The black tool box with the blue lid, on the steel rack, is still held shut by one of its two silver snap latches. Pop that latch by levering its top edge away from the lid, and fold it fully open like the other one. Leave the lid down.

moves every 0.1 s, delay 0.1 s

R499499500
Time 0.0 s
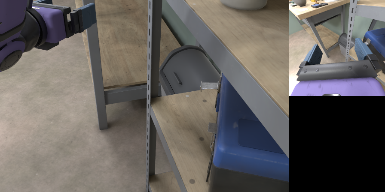C539 R464565399544514589590492457094e476469316

hold
R498500501500499501500
R497502503501498503500
R496503505501497505500
R495505507501495507500
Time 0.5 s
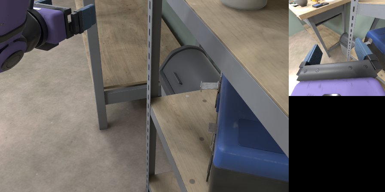C539 R463566400542515590591495458094e476470316

R493507509501494509500e500502501
R492509510501493511500e500502502
R491510510500492513500e501503501
R490512510499491515500e501505500
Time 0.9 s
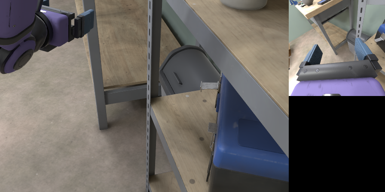C539 R461570404531519593594510467094e477471317

R489514511498490516500e502506500
R489517510496490517500e502506500
R489519508494491518500e502506500
R490521506492491518500e502507500
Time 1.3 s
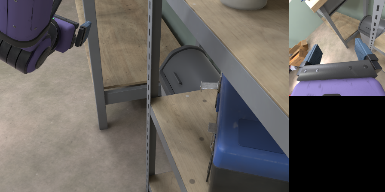C539 R456577409512528595592532479094e477474317

R491523504489491518500e502507500
R493525501487493518500e502507501
R496527498485495517500
R499529496482496515500
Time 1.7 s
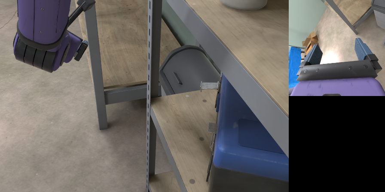C539 R453588410491543590582554482094e478477317

R504531493480498514500
R509532490478501512500e502509501
R515532486477504509500e501507503
R519531484476507506500e501508503
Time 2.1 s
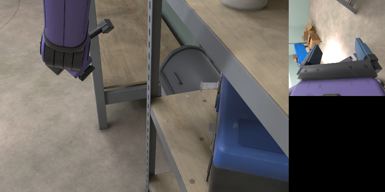C539 R456602407479565573571561465094e479482317

R525530482476510504500e501509501
R531528481476513501500e501509502
R536526480477515498500e501510502
R539522480478518495500e501509502
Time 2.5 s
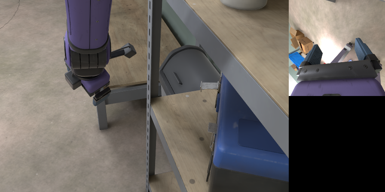C539 R468615399486586549559547435094e480486317

R544518480480520492500e501508503
R545513480483520490500e501509502
R546509480485521488500e501509501
R546505481487521487500e501509502
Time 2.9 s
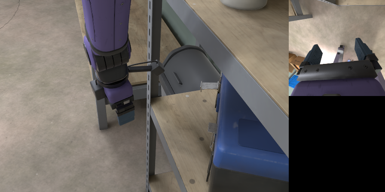C539 R487623389507597524539519410094e480490317

R545501483490521485500e500508502
R543498484492521484500e500508502
R540495485494520484500e500508501
R537492486496518485500e500507501
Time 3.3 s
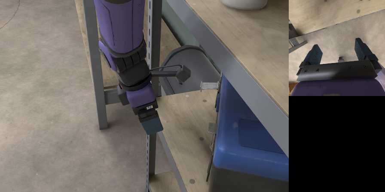C539 R507623381533594503510500401094e481493318

R534490487497516485500e500506501
R530490489498514486500e500506501
R525490491499513487500e500505501
R521490492500511488500e500504501
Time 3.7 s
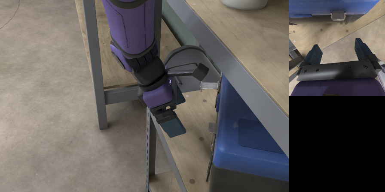C539 R520620376549586491489496401094e481496318

R517491494501508490500e500504501
R513493495501506492500e500503501
R508494497500504495500e500502501
R504496498500503497500
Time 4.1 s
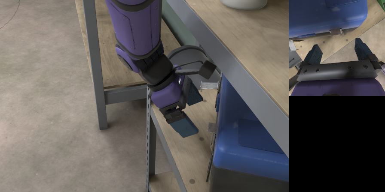C539 R528616373561578484474500403094e481497318

hold
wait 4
R499498500
hold
R499498500
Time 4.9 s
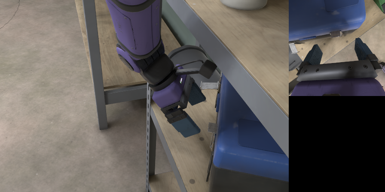C539 R529616373562577482472500404094e481498318

hold
hold
R502503499500500500462
R506507498
R509511498
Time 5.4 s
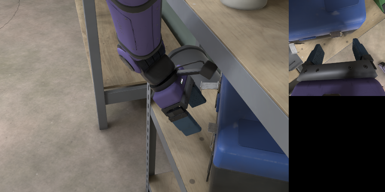C539 R530617372562577482472500404071e481498318

R511513498
R511513497
R510511497500500499500
R507508498
